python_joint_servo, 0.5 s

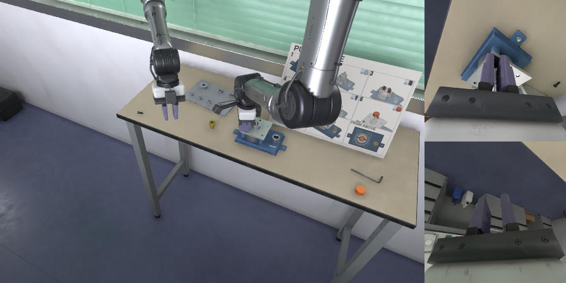R joints -18 31 -50 109 0 -58 0, 164 -128 150, 21 18 -96, -84 54 -8, 20. L joints 16 12 -125 86 7 -67 -107, -21 43 70, 0 0 -100, -75 -66 0, 9. Torso joints 762. Base. Camera 624 460 798, -51 -45 -73, -66 75 0
right.servo_j([-0.322, 0.543, -0.875, 1.903, -0.004, -1.017, -0.005])
right.gripper.move(0.020)
left.servo_j([0.285, 0.216, -2.186, 1.506, 0.120, -1.170, -1.868])
left.gripper.move(0.009)
torso.move(0.762)
base.move(0.000, 0.000, 0.000)

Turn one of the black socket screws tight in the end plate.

right.servo_j([-0.322, 0.543, -0.875, 1.903, -0.002, -1.016, -0.005])
left.servo_j([0.330, 0.181, -2.262, 1.504, 0.152, -1.163, -2.438])
left.gripper.move(0.000)
